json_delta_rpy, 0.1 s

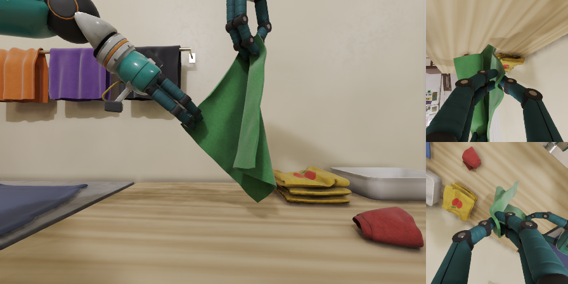R 535 -30 1134, 23 -9 -97, -62 76 -21, 0, tips 0 -8 146, 12 4 147, -12 4 147. L 537 87 1002, 46 -66 -60, 87 47 16, 0, tips 0 10 147, 12 -6 148, -12 -7 148. Base. Head 6 0. Camera 182 9 956, 100 10 0, 10 -100 0

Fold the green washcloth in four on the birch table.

{"right": {"position": {"x": -3.7, "y": -3.0, "z": -2.7}, "rotation": {"roll": -0.1, "pitch": 0.1, "yaw": 2.6}}, "left": {"position": {"x": -4.5, "y": 2.5, "z": 2.7}, "rotation": {"roll": 2.3, "pitch": 0.7, "yaw": -1.0}}}
